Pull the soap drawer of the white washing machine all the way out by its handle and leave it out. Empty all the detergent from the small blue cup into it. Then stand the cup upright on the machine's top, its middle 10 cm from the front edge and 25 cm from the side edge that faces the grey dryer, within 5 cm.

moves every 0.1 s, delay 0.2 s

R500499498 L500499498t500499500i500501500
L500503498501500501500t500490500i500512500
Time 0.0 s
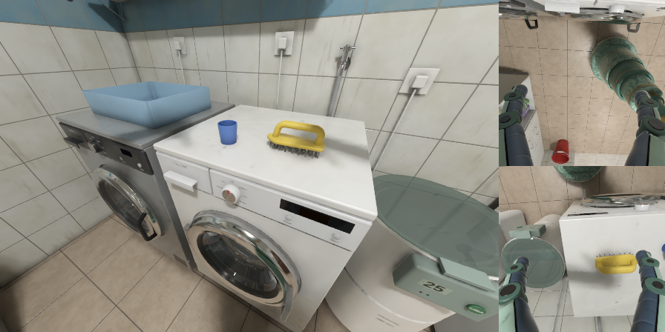C534 R536485301500600500411500546083t500451596i500549597e581451257 L452484321500600500589500454083t500550596i500451597e407450278

L499509499503500503500t500488500
L499519500506501506500t500489500i500511500
L498531501509502509500t500492499i500510499
L497539502512502511500t500494500i500510500
L497543503513503513500t500495500i500504500
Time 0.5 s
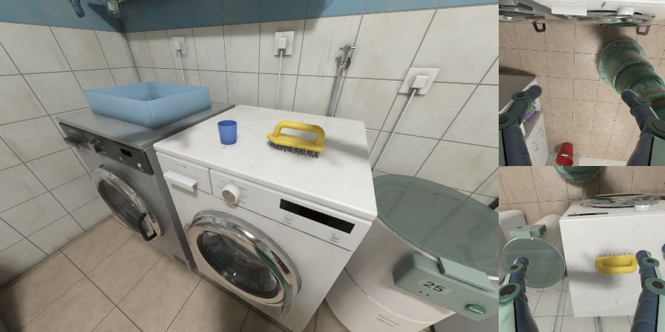C534 R536485301500600500411500546083t500451596i500549597e581451257 L451495323489599510587514453058t500535596i500466597e407451278

L497545503513503513500t500495500i500504500
R501500499 L497545503513502513500t500500501i500509499
L497544503513503513500t500488499i500527493
L496544503513504513500t500499500i500501500e497573505
L495542502513504512500t500498499i500500501e500576496
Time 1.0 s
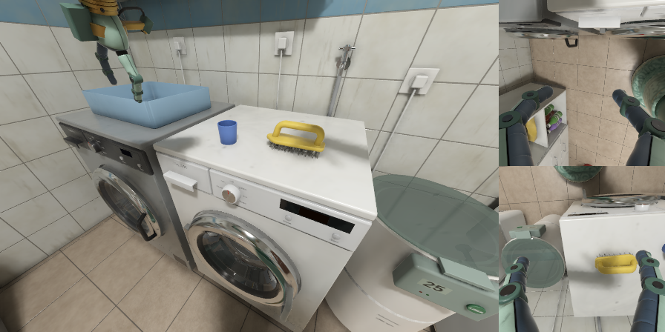C534 R536485301500600500411500546083t500450596i500549597e581452257 L450517325469590532578543455041t500530597i500478596e407463284

L496540502513505512500t500503500i500486503e505560493
L497539502513506512500
L497537503512508511500t500501500i500494500
L497536503511509511500
L497535503511510510500
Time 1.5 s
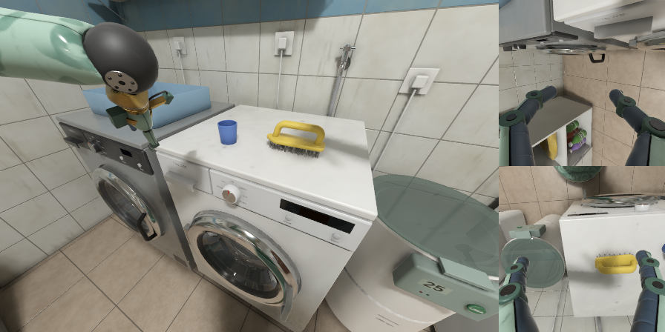C534 R536485301500600500411500546083t500450596i500549597e581451257 L447539328457572554562567460045t500528596i500473597e409493281

L497532502511512510500
L497531502510513509500
L497530502510513509500
L497530502510513509500
L497530502509514509500
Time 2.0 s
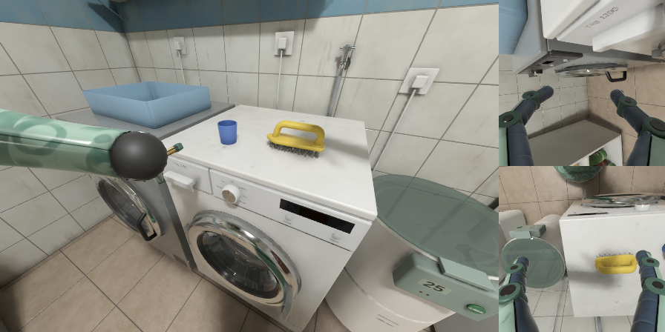C534 R536485301500600500411500546083t500450596i500549597e581451257 L445557330459552575540584464046t500529596i500472597e412504275

L497530502509514509500
L497529502509514509500
L497529502509514509500
L497528502509513508500
L498526502508511507500
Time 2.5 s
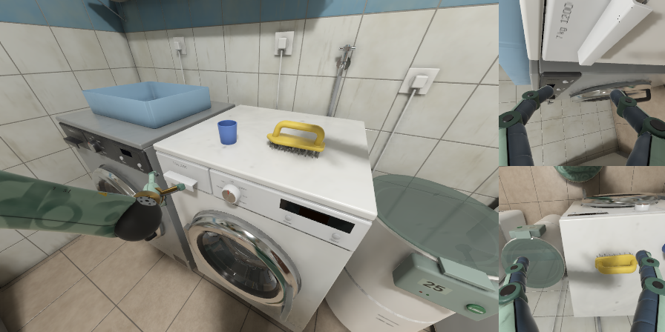C534 R536485301500600500411500546083t500450596i500549597e581451257 L444574332474532591516594471046t500529596i500472597e417514271

L498520501506509506500
L499512500504507504500
L500506500502504503500
hold
hold
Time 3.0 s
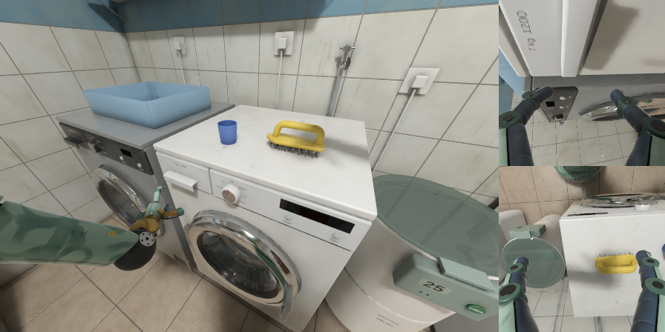C534 R536485301500600500411500546083t500450596i500549597e581451258 L443583333486521597503598479046t500529596i500472597e424521269

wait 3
L500498498
hold
L500498499
hold
hold
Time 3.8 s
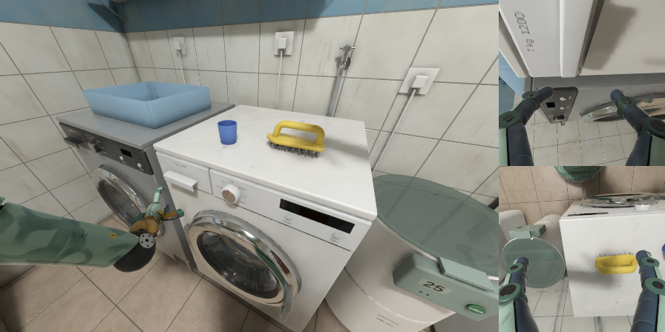C534 R536485301500600500411500546083t500450596i500549597e581452258 L443583333486521597503598479046t500529596i500472597e423521269

L502499503
L506499509
L511499518
L514499524t500495500i500505500
L514498524500501499500
L513499521t500495500i500505500
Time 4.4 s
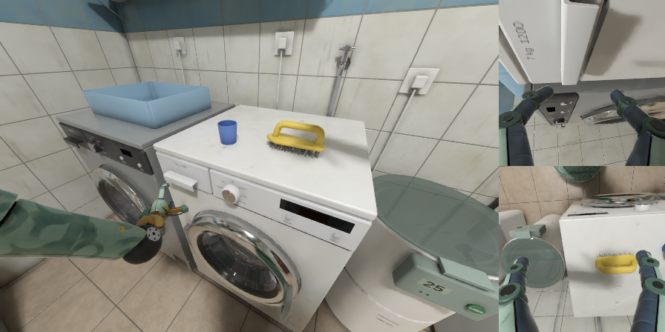C534 R536485301500600500411500546083t500450596i500549597e581452258 L447583341486521597503598479045t500528596i500472597e428523272

L510499515t500495500i500505500
L506499509t500495500i500505500
L503498504t500497499i500505499
Lt500489497i500517495
Lt500495499i500508498
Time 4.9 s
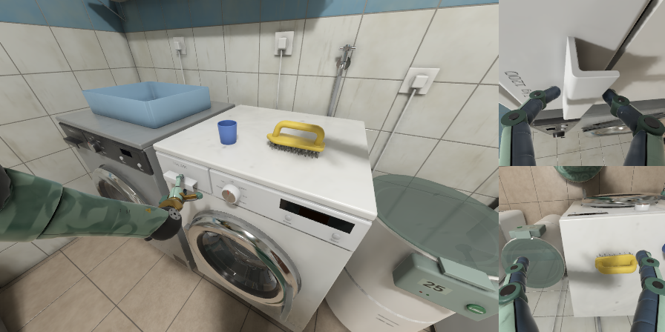C534 R536485301500600500411500546083t500450596i500549597e581451257 L451583348487521597503598479031t500521596i500479597e433524275

L500499499t500489497i500515495
Lt500485494i500523489
Lt500479490i500530482
hold
Lt500479489i500531481
hold
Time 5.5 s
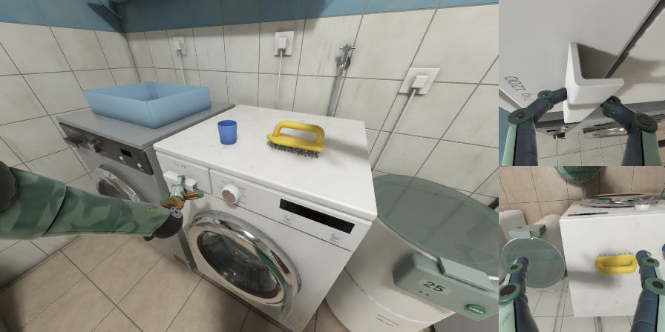C534 R536485301500600500411500546083t500450596i500549597e581451257 L451583348487521597503598480017t500513595i500485595e433524276

hold
L498499494
L495499488
L490499479e487495494
L485499471e483493491
L482500464e480492488
L480500461
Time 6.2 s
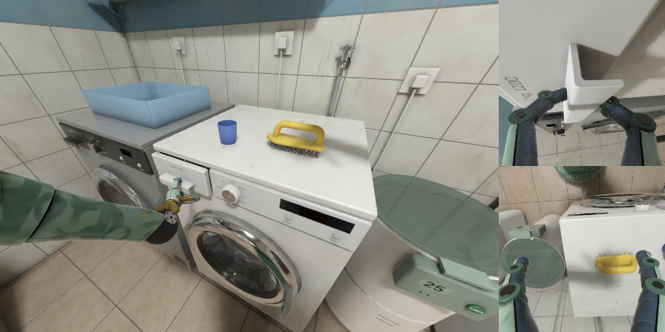C534 R536485301500600500411500546083t500450596i500549597e581451257 L448583342487521597503598480017t500513595i500486595e428522272

L479500460
L479499460
L479500460
L479500461
L481500464
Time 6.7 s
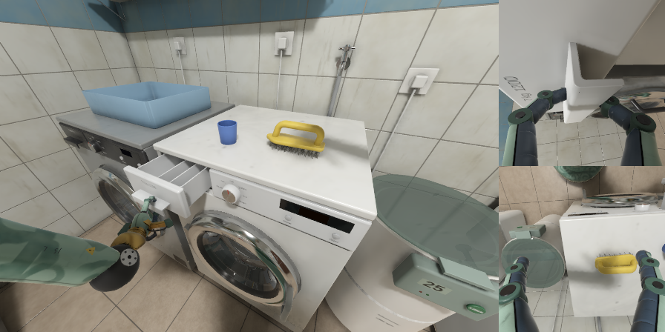C534 R536485301500600500411500546083t500450596i500549597e581452258 L437583322487521597503598480017t500513595i500486595e417518264

L483500469
L487500476
L491500483i500531482
L493500488
L495500492
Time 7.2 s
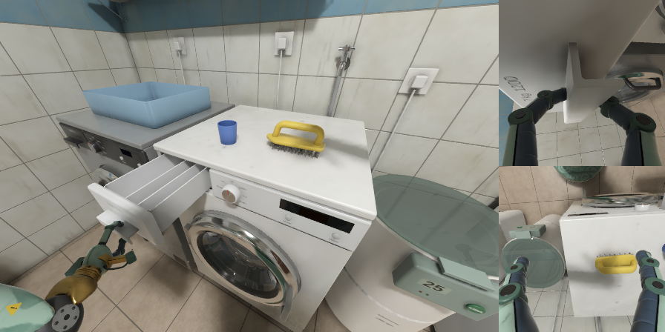C534 R536485301500600500411500546083t500450596i500549597e581452258 L429583306487520597503598480017t500513595i500485595e413515259

R500499498
hold
hold
hold
L498499496t500484492i500525487
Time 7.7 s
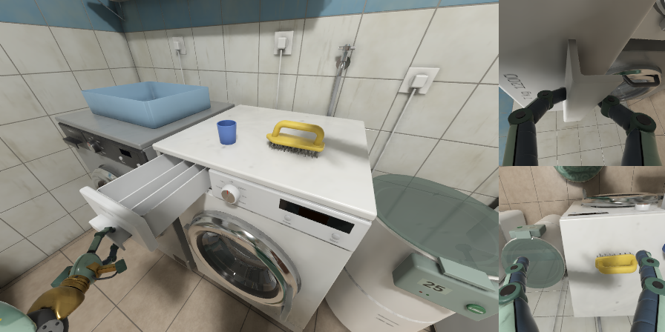C534 R536485301500600500411500546083t500450596i500549597e581451257 L428583304487520597504598480018t500513595i500485595e413515258

L498499497t500494498i500510497
Lt500501500i500499500
L499500498t500503500i500497500
Lt500504500i500495500
Lt500514500i500486500
L501499501i500486500
L501499500t500510500i500491500
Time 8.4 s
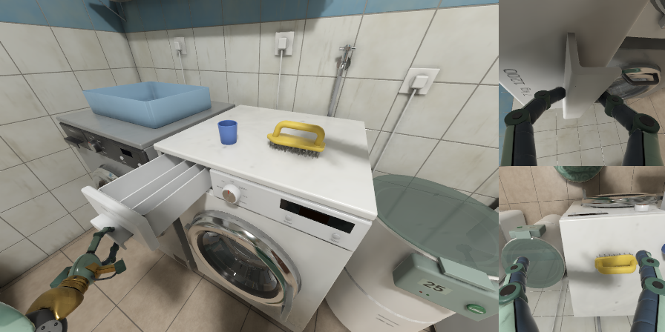C534 R536485301500600500411500546083t500450596i500549597e581451258 L427583303487521597503598479030t500520596i500479596e413515258

L498499494t500503500i500497500
L495498488
L492495483500500502500
L491491480499501504500t500506500i500495500e492490500
L495479486497502508500t500516500i500483500
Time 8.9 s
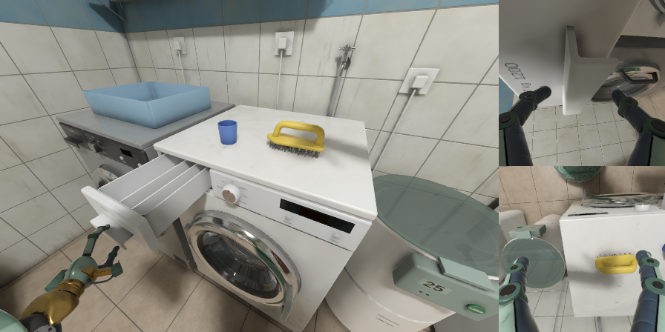C534 R536485301500600500411500546083t500450596i500549597e581452258 L426583301487521597503598479049t500530596i500470596e412513257

L500467494494503512500t500518501i500481501
L504459501493504515500i500485500
L507455505493505516500t500507499
L508454507492505517500t500502499
L509455508492504517500
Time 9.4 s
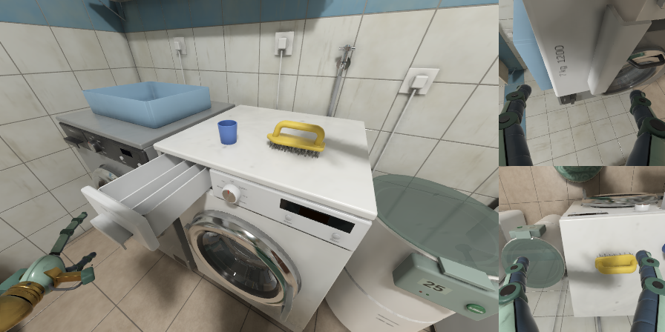C534 R536485301500600500411500546083t500450596i500549597e581452258 L425568297487527595482594471083t500548597i500451597e404497265

L513460511492504517500
L517465515493505516500
L521470519493505516500
L524476523493504516500
L529482527493504516500
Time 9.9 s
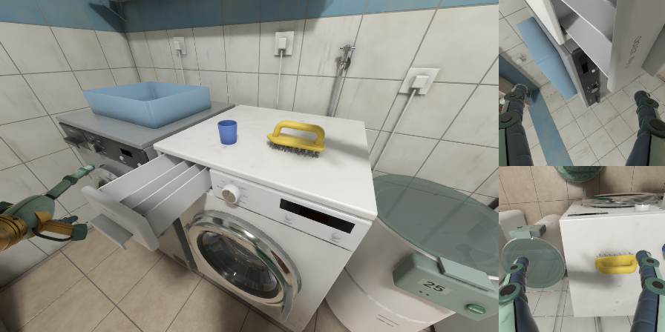C534 R536485301500600500411500546083t500450596i500549597e581451258 L432546304485537592452578460083t500549596i500450597e404479279

L533487531493504516500
L536492534492505515500
L538496537493505515500
L540497539493504515500
L541498539493504516500e528553508
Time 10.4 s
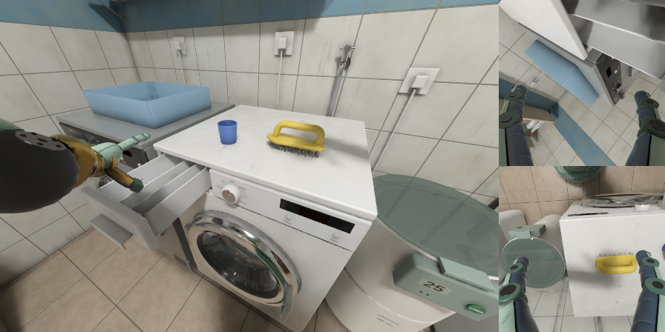C534 R537484301500600500411500545083t500450596i500549597e582450258 L451538322478545587428552455083t500549596i500450597e407487277

L541498538493505516500e537546516
L541498539493505515500e543538521
L540498539493504515500
L540497538493504515500
L538497535493504514500
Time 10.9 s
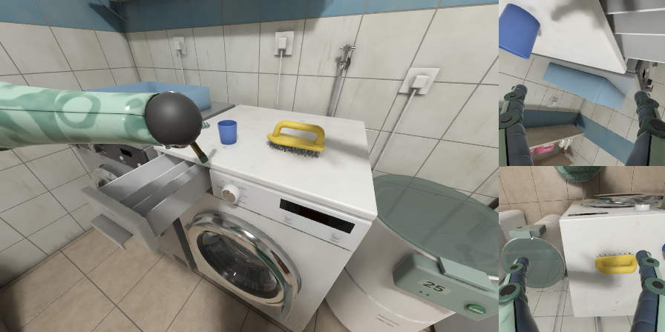C534 R536485301500600500411500546083t500450596i500549597e581452257 L471539342473550583414526456083t500549596i500450597e426511287

L534497531494504513500
L525498522496503510500
L515498513497502506500
L506498506
hold
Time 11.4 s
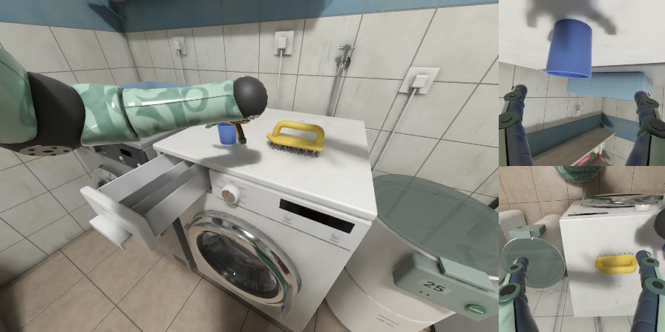C534 R537484301500600500411500545083t500450596i500549597e582450258 L488537358465551578409501459083t500549596i500450597e447513295

hold
L500500498
hold
hold
hold
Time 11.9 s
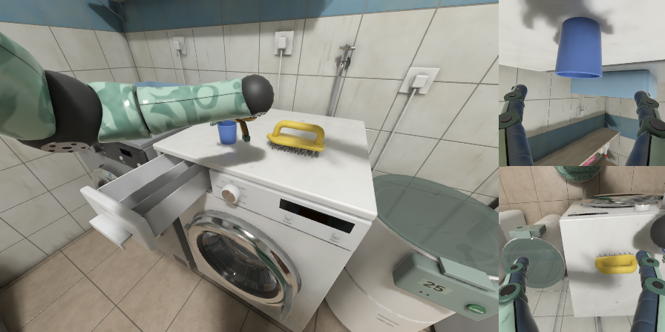C534 R537484301500600500411500545083t500450596i500549597e582450258 L489537359465552578409500459083t500549596i500450597e448513296

L500499498
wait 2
L499502502t500496500i500505500
L497506507t500495500
L495511513t500495500
L494515518t500496500i500504500
L493516519t500497501i500505501
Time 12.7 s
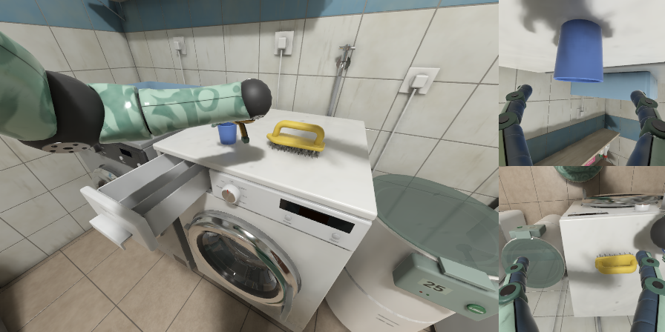C534 R537484301500600500411500545083t500450596i500549597e582450258 L487540363465552578409500459079t500545596i500455597e448513296

L493514518t500492502i500514502
L495511514t500500501i500503500
L496508510t500495501i500509501
L496505506t500495498i500500498
L498502503t500492499
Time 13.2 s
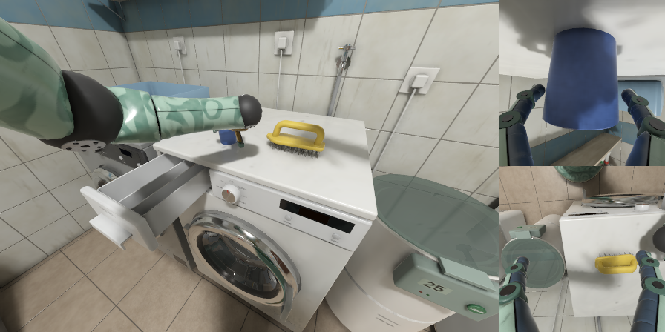C534 R537484301500600500411500545083t500450596i500549597e582450258 L484548372465552578409500459063t500539598i500465598e452513297

L499500501t500498499i500500499
Lt500499499i500502499
Lt500499500i500503500
Lt500500499i500504500
Lt500494500i500512500
Lt500497500i500505500
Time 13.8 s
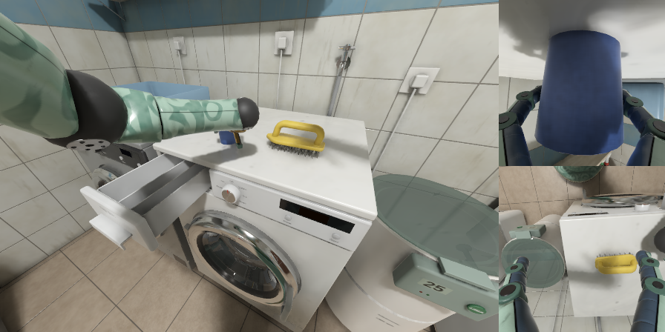C534 R537484301500600500411500545083t500450596i500549597e582450258 L483549373465552578409500459054t500533596i500468597e453513297

Lt500501500i500501500
Lt500495500i500508499
Lt500488499i500517497
Lt500484498i500523495
hold
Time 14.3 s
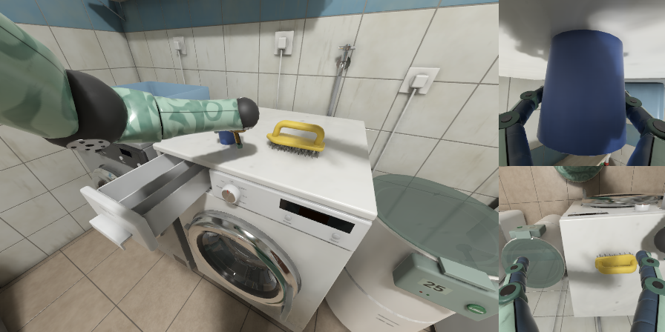C534 R537484301500600500411500545083t500450596i500549597e582450258 L483549373465552578409500459049t500532596i500471597e453513297

Lt500484498i500524495
hold
hold
hold
hold
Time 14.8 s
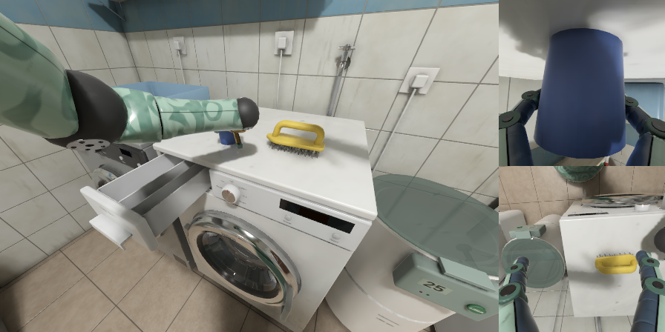C534 R537484301500600500411500545083t500450596i500549597e582450258 L483549373465552578409500459047t500529596i500472597e453513297

L501498499
hold
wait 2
L498493497
L496487496
L493479495500499500500
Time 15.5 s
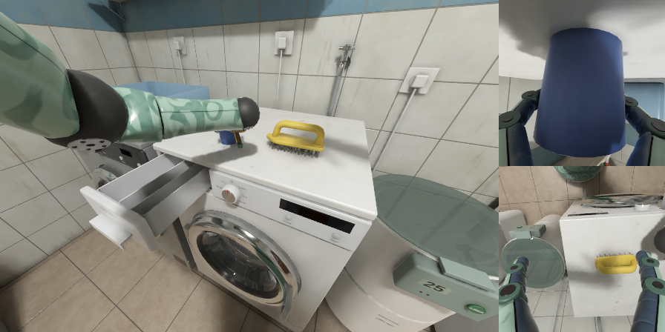C534 R537484301500600500411500545083t500450596i500549597e582450258 L483548373465552578409500459047t500529596i500472597e452513297

L489475492500497500500
L483479488501493499500
L478486485501488498500e487495499
L475492483500485497500
L473495482500483497500
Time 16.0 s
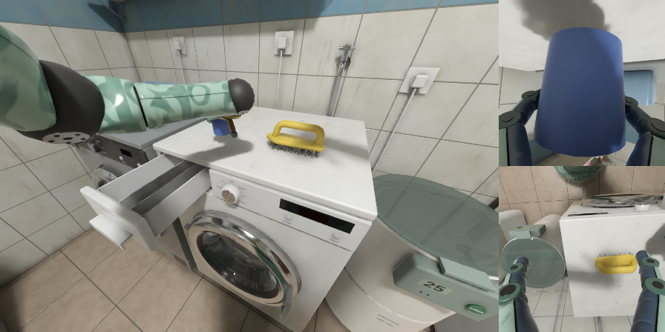C534 R537484301500600500411500545083t500450596i500549597e582450258 L476538368458552575413502450047t500529596i500472597e444510297

L471497482501482497500
L471497482501482496500
L472498482501483496500
L473499482501484495500
L473501482502485494500
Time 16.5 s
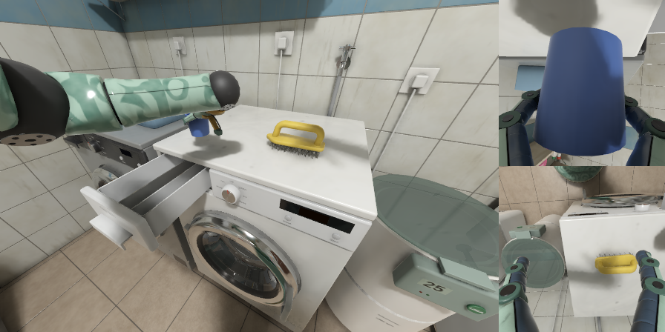C534 R536485301500600500411500546083t500450596i500549597e581451257 L462538360443555561431507428047t500529596i500472597e436512294

L474503483503486492500
L476506484504489490500
L477509484505491489500
L478512485506493488500
L479513486506494486500
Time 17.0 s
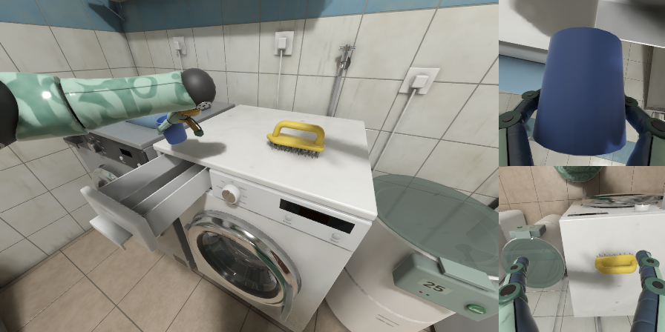C534 R536485301500600500411500546083t500450596i500549597e581451257 L447541352438561549452520414047t500529596i500472597e426511287

L481513487506496487500
L485511489506497489500
L490507492505498492500e488493491
L494504495503499495500
hold
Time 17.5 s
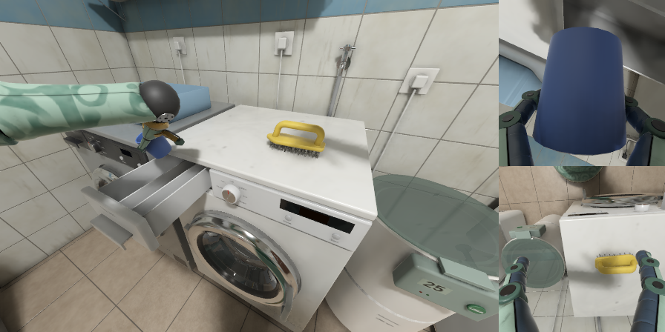C534 R536485301500600500411500546083t500450596i500549597e581451257 L438548346448569551467538414047t500529596i500472597e416508279

L500500498500500499500
hold
hold
L500499499502500497500
L500499499504500493500
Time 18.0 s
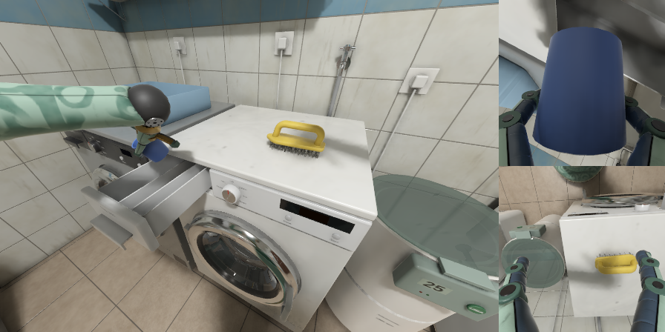C534 R536485301500600500411500546083t500450596i500549597e581451257 L437549345450570552469541414047t500529596i500472597e415507278

L500500498506501489500
L499500498508501486500
L499500498509501484500
L500500499508501484500
L500500499508501484500
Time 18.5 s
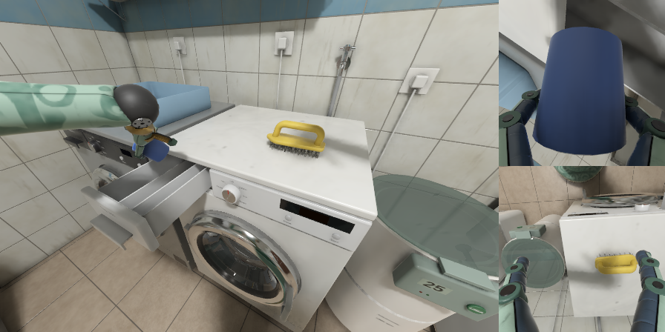C534 R536485301500600500411500546083t500450596i500549597e581451257 L437550345464572559477554419047t500529596i500472597e410504273

L499500498509501485500
L499500497509501486500
L498500497508500486500
L498500497508500486500
L498500498509500487500e499506484
